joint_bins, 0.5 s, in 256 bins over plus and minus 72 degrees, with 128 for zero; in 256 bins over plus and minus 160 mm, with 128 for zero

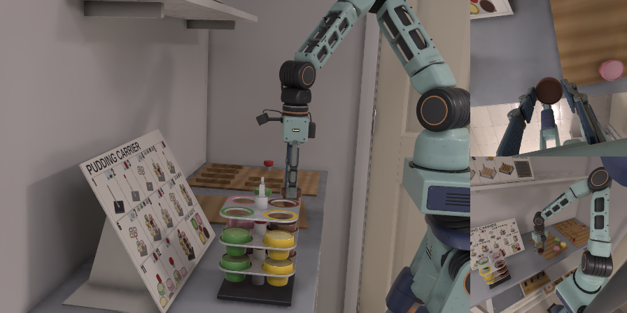R joints 44 33 66 126 -44 48 44, 401 70 127, 1 -1 -100, 11 -99 1, 53. Torso joints 407. Base. Camera 368 1407 474, 13 -97 -20, -99 -14 3

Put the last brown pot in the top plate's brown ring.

104 128 136 112 136 144 131 80 128 128 128 128
